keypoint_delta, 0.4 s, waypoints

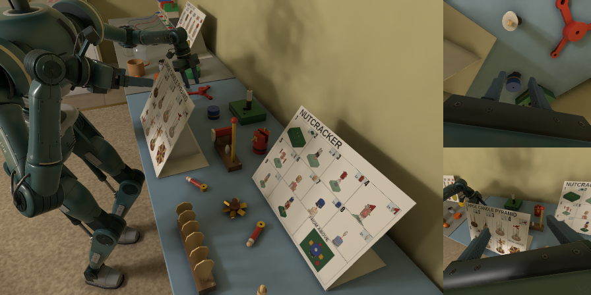R -225 319 697, 62 41 67, 75 -6 -66, 110. L -131 581 1209, 23 97 -10, 71 -9 70, 45. Base. Camera 1474, 0 62 79, 100 0 0

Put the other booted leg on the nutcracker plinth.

R500500500500500500500500500 L410524584507495441493483457 B500500500
